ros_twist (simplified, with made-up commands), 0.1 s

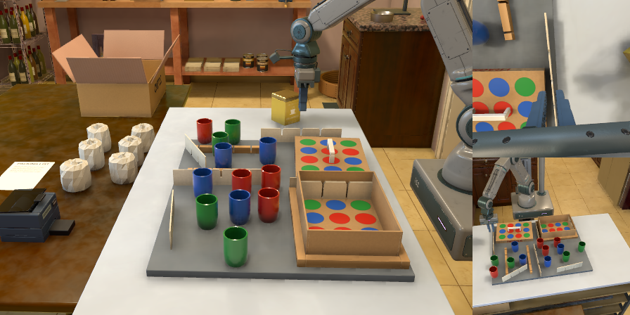R 467 -283 135, 0 0 -100, 1 -100 0, 14. Base. Camera 613 1116 632, 3 -90 -43, -100 -4 0

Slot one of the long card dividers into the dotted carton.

twist: {linear: {x: -0.003, y: -0.005, z: -0.163}, angular: {x: 0.00, y: 0.00, z: 0.04}}
gripper: {position: 0.014}
cmd_vel: {linear: {x: 0.000, y: 0.000}, angular: {z: 0.00}}
